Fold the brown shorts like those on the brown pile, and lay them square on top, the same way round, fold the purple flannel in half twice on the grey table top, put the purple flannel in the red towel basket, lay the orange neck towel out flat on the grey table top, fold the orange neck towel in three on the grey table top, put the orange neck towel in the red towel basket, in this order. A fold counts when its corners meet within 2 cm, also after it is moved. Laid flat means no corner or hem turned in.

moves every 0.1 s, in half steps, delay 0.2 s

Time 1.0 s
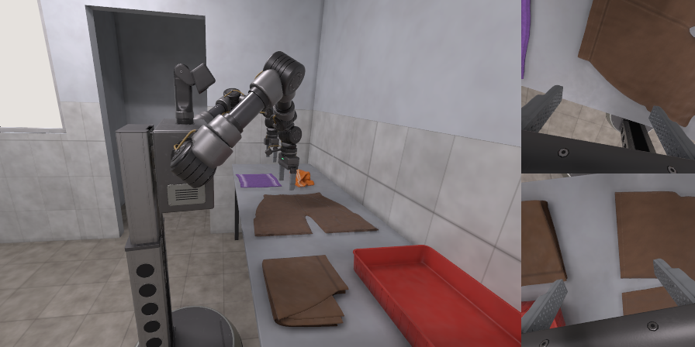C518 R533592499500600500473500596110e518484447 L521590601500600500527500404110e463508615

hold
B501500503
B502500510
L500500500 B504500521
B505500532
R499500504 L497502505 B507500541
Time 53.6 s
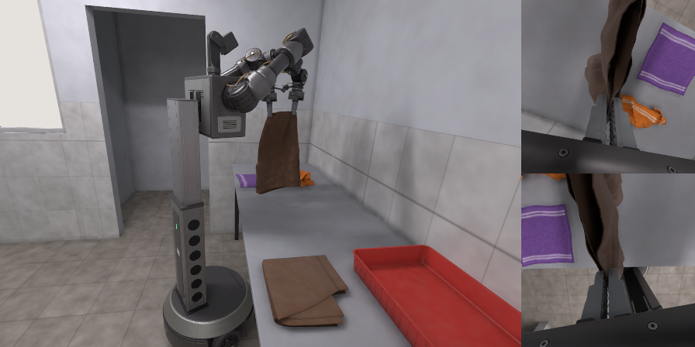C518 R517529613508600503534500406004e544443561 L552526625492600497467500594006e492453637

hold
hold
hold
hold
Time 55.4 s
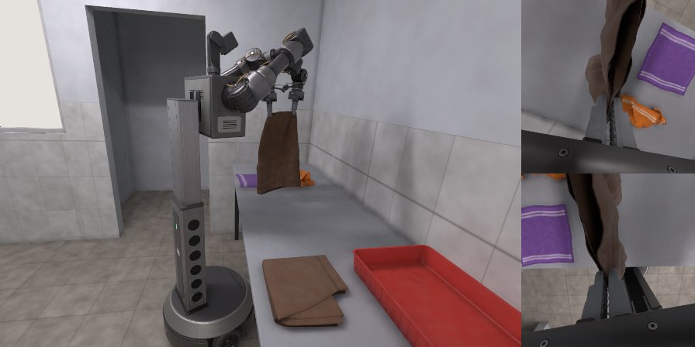C518 R517529613508600503534500406004e544443561 L552526625492600497467500594006e492453637

R502498498502484502500 L491496518502484502500e492488510
R504498497503476504500 L489496525505476503500
R505498495505470503500 L486494533505470503500
R507498494505466503500 L484494534505466503500
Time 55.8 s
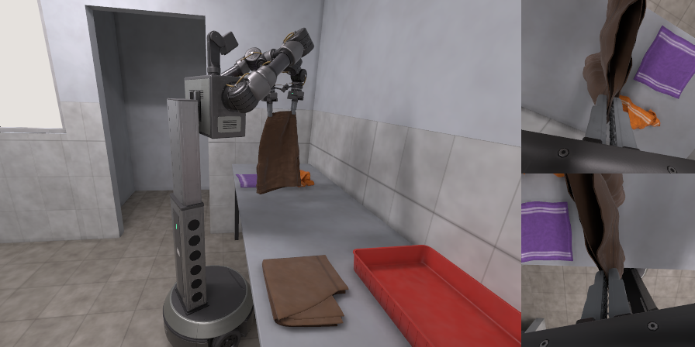C518 R517529613507600505541501409004e545443560 L551526628491600497460499592006e492452638

R509498494505464503500 L483494536505464503500e487488525
R509498496505464505500 L482496532507464503500e488488521
R509498496505464505500 L480494531507464503500e489490518
R509498494505464505500 L481494526505464503500e491494518
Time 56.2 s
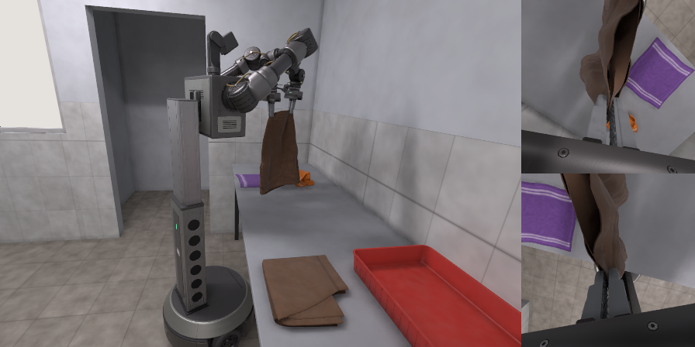C518 R519529612504600509560505420004e548444556 L548525634489599498440495580006e490451642

R511498494505464505500 L480496522505464505500e492492512
R513498493504464507500 L480496520504464507500e493494507
R513498493504464507500 L477498519504464509500e495494505
R515498493504464507500 L477498519504464509500e493494507
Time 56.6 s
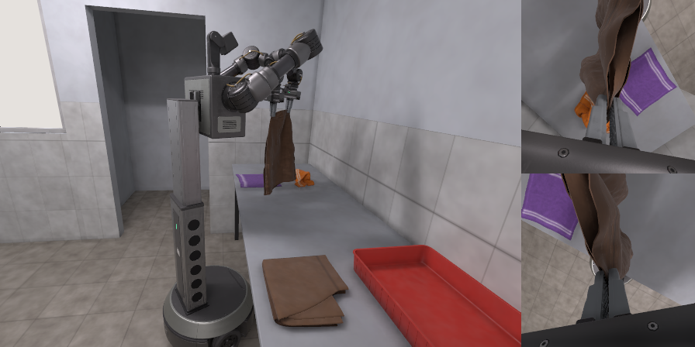C518 R521529611498599513577510437004e553446550 L544525639487599499423490563006e488449646

R517496494504464507500 L475498517504464509500e494494509
R517498494502464510500 L475496517504466507500e492494512
R517498494502464510500 L475496515504466507500e490492510
R517498494504464509500 L474496513504466507500e488490511
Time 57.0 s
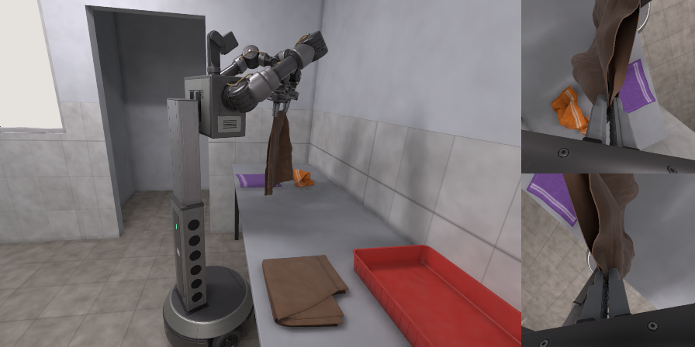C518 R524528610489599513589515458004e557448545 L540524643481598498411484542006e487448647

R520498496504464507500 L473498509504464509500e490490510
R520498496504464507500 L475498507504464509500e491494514
R520498496502464508500 L475498505502464510500e491494514
R518498498502464510500 L474498501502466510500e489496516
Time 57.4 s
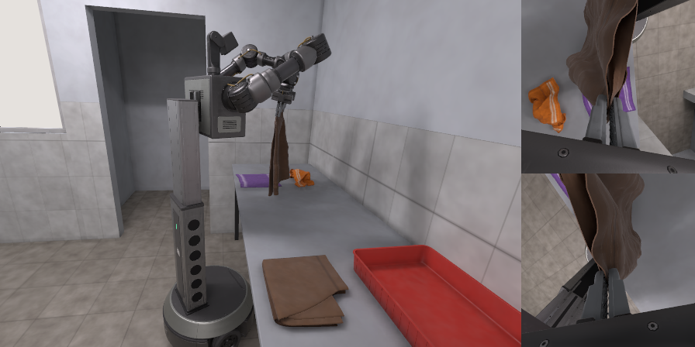C518 R528528609480597512596522481004e560451541 L535524645477597495404478520006e485446650

R518498500500464510500 L475498499500466510500e489496518
R517496503500464510500 L477496498500466508500e491498524
R517498503498464509500 L475498497498464509500e488498529
R517498505498464509500 L474498495496466511500e486502531
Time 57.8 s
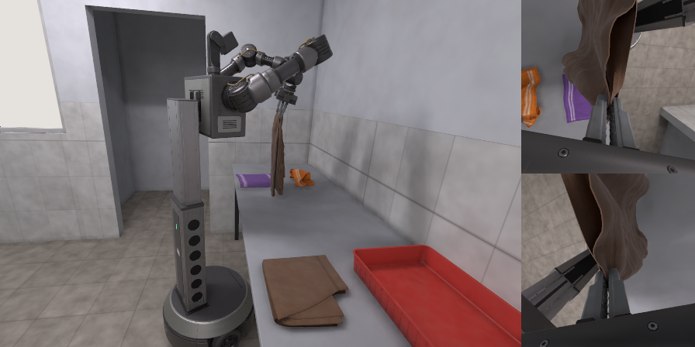C518 R532528609472596507596528504004e562452540 L530524645473596490404472497006e483445653

R517498505496464509500 L473498495496466511500e486502533
R518498507496464509500 L474496495496466511500e483502538
R518498507498464509500 L474498495498464509500e482504544
R518498509498464509500 L476498495498466509490e483508546
